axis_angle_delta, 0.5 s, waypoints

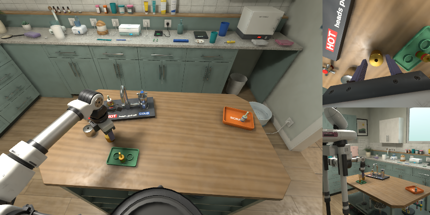R 647 213 896, 2 0 -100, -74 -67 -1, 53. Base. Head -4 46. Camera 251 -6 1462, 70 -5 -72, -8 -100 0

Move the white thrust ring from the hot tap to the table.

position: 6.1 0.6 7.3; rotation: 0.60 0.58 -0.55 0.2; gripper: 3.5
